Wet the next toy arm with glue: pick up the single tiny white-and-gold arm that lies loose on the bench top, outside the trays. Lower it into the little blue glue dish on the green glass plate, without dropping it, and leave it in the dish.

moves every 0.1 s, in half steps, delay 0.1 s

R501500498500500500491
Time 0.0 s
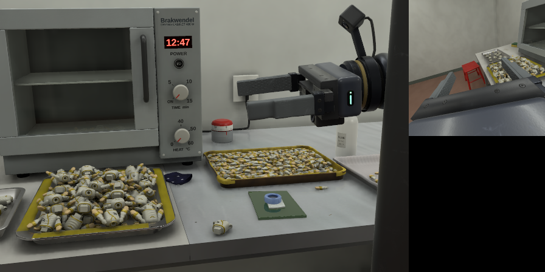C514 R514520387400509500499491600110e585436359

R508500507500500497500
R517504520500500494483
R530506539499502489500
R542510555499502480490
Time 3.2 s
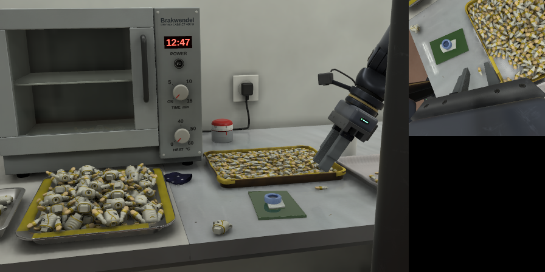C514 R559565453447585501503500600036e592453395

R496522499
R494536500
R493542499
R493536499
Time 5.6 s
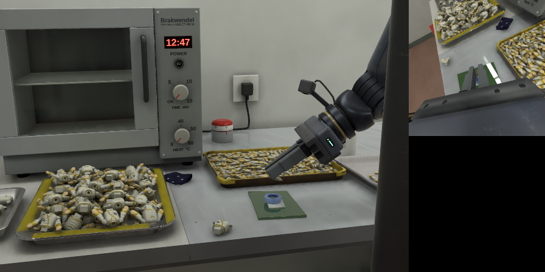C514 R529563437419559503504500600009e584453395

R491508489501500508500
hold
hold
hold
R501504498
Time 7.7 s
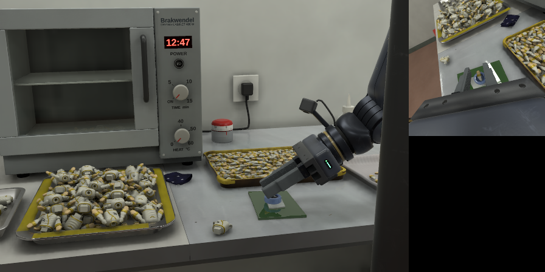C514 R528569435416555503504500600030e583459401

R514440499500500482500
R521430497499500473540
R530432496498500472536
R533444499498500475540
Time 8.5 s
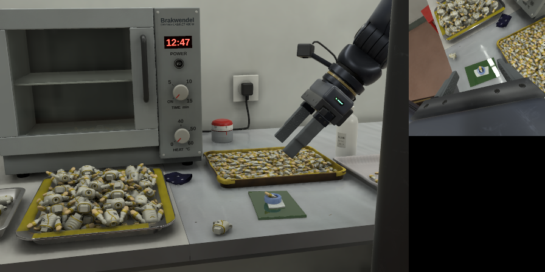C514 R537549435433574503503499600097e586442378

R501498498
hold
hold
hold
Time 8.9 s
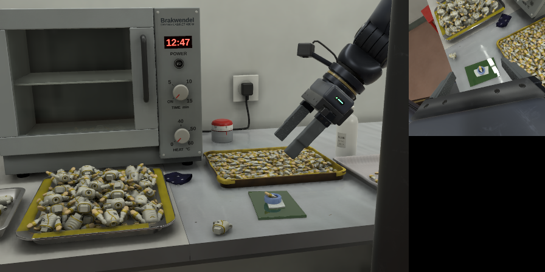C514 R537549435433574503503500600109e586442378

hold
hold
hold
hold
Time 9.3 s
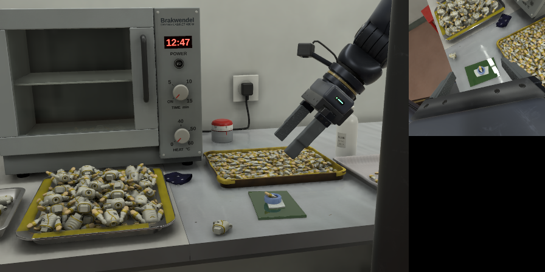C514 R537549435433574503503500600109e586442378

hold
hold
hold
hold
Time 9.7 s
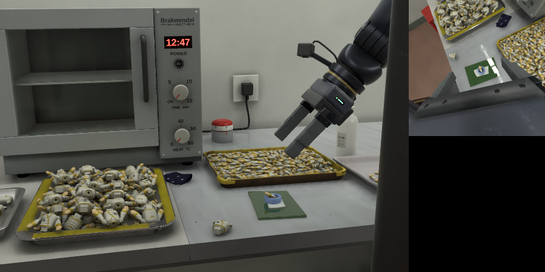C514 R537549435433574503503500600109e586442378

done
